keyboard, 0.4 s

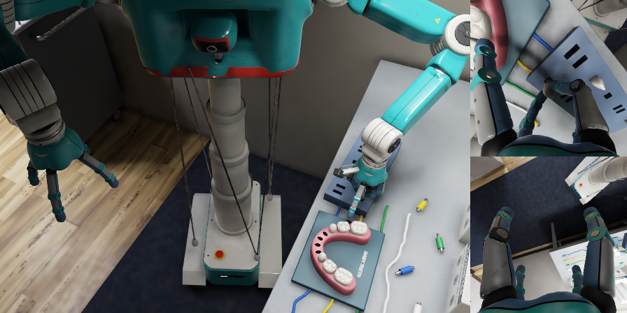R -309 583 444, 0 100 0, 100 0 -5, 126, tips 0 -73 123, 72 0 123, 0 72 123, -72 0 123. L 313 920 647, 0 100 -1, -84 0 54, 11, tips 0 13 122, 92 0 112, 0 -12 121, -87 0 116. Base. Camera 988, -3 76 65, 100 3 0

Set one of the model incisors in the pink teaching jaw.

L> a28 r49 s30 q5 x11 index -8 0 6 ring 2 0 2
